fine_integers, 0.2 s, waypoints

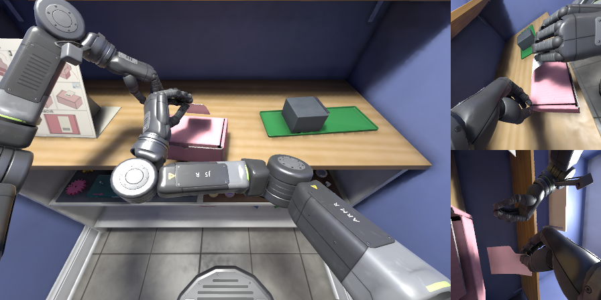R 519 109 1024, 79 -56 -24, 55 48 68, 0, tips 15 43 123, 21 53 125, 4 51 125, -12 46 121, -27 50 109. L 579 222 992, 0 0 -100, -38 92 0, 3, tips 15 -38 124, 21 -55 126, 4 -56 126, -12 -56 122, -27 -58 109. Base. Head 0 40. Camera 156 2 1267, 66 0 -76, 0 -100 0
51882,10895,102448,11649,13973,1178,0,1550,4297,12345,2136,5288,12498,430,5072,12476,-1219,4621,12113,-2731,5003,10946,57879,22238,99152,6098,-30806,1,262,1530,-3788,12444,2071,-5501,12589,385,-5598,12563,-1212,-5555,12184,-2736,-5809,10934,0,0,0,16,6977

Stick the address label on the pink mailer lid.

51912,10910,102424,11634,14009,1170,0,1643,5202,12018,2041,4579,12195,469,4736,12342,-1219,4616,12114,-2736,4997,10946,57894,22342,99110,6095,-30795,13,247,1537,-3795,12445,2069,-5494,12588,387,-5563,12514,-1214,-5621,12186,-2739,-5830,10934,0,-9,2,18,6975
